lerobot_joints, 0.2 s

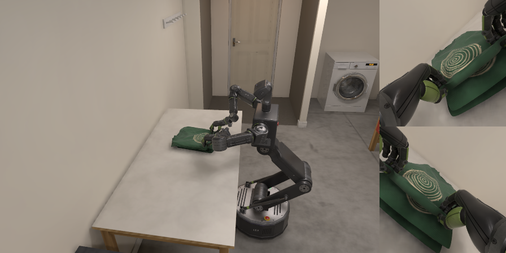R joints 106 32 -121 137 -155 80 -67, 433 -68 63, 33 5 -94, 93 15 34, 4, tips 17 40 122, 21 60 125, 4 60 125, -13 57 122, -28 59 109. L joints 101 47 -117 138 22 -72 100, 443 120 60, 32 -6 -95, -93 16 -32, 4, tips 16 -41 122, 21 -59 125, 4 -60 125, -13 -58 122, -27 -60 110. Torso joints 314. Base. Camera -41 1774 1201, 31 -82 -49, -95 -32 -6
{"right_j1.pos": 105.6, "right_j2.pos": 31.8, "right_j3.pos": -120.7, "right_j4.pos": 136.5, "right_j5.pos": -155.1, "right_j6.pos": 79.6, "right_j7.pos": -67.1, "right_grip.pos": 5, "right_thumb_x.pos": 16.7, "right_thumb_y.pos": 40.5, "right_thumb_z.pos": 122.3, "right_index_x.pos": 21.3, "right_index_y.pos": 59.7, "right_index_z.pos": 124.9, "right_middle_x.pos": 3.9, "right_middle_y.pos": 60.2, "right_middle_z.pos": 124.6, "right_ring_x.pos": -12.7, "right_ring_y.pos": 57.3, "right_ring_z.pos": 122.0, "right_little_x.pos": -27.6, "right_little_y.pos": 58.7, "right_little_z.pos": 109.4, "left_j1.pos": 100.7, "left_j2.pos": 47.4, "left_j3.pos": -116.8, "left_j4.pos": 137.5, "left_j5.pos": 21.8, "left_j6.pos": -71.8, "left_j7.pos": 99.9, "left_grip.pos": 4, "left_thumb_x.pos": 16.2, "left_thumb_y.pos": -40.9, "left_thumb_z.pos": 121.7, "left_index_x.pos": 21.3, "left_index_y.pos": -59.1, "left_index_z.pos": 124.6, "left_middle_x.pos": 4.0, "left_middle_y.pos": -60.1, "left_middle_z.pos": 124.5, "left_ring_x.pos": -12.6, "left_ring_y.pos": -57.5, "left_ring_z.pos": 121.7, "left_little_x.pos": -27.5, "left_little_y.pos": -59.5, "left_little_z.pos": 109.6, "t1.pos": 314.2, "forward.pos": 0.0, "left.pos": 0.0, "turn_left.pos": 0.0}

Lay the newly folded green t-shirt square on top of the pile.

{"right_j1.pos": 105.6, "right_j2.pos": 31.8, "right_j3.pos": -120.6, "right_j4.pos": 136.1, "right_j5.pos": -155.1, "right_j6.pos": 79.2, "right_j7.pos": -67.3, "right_grip.pos": 0, "right_thumb_x.pos": 16.3, "right_thumb_y.pos": 48.0, "right_thumb_z.pos": 119.5, "right_index_x.pos": 20.3, "right_index_y.pos": 53.7, "right_index_z.pos": 122.9, "right_middle_x.pos": 3.9, "right_middle_y.pos": 58.8, "right_middle_z.pos": 124.3, "right_ring_x.pos": -12.7, "right_ring_y.pos": 56.6, "right_ring_z.pos": 122.0, "right_little_x.pos": -27.6, "right_little_y.pos": 58.0, "right_little_z.pos": 109.4, "left_j1.pos": 100.5, "left_j2.pos": 47.1, "left_j3.pos": -116.8, "left_j4.pos": 137.0, "left_j5.pos": 21.8, "left_j6.pos": -71.5, "left_j7.pos": 99.8, "left_grip.pos": 0, "left_thumb_x.pos": 16.2, "left_thumb_y.pos": -47.3, "left_thumb_z.pos": 120.0, "left_index_x.pos": 20.2, "left_index_y.pos": -54.1, "left_index_z.pos": 122.6, "left_middle_x.pos": 4.0, "left_middle_y.pos": -59.0, "left_middle_z.pos": 124.4, "left_ring_x.pos": -12.6, "left_ring_y.pos": -57.5, "left_ring_z.pos": 121.7, "left_little_x.pos": -27.4, "left_little_y.pos": -59.4, "left_little_z.pos": 109.6, "t1.pos": 314.2, "forward.pos": 0.3, "left.pos": 0.1, "turn_left.pos": 0.0}
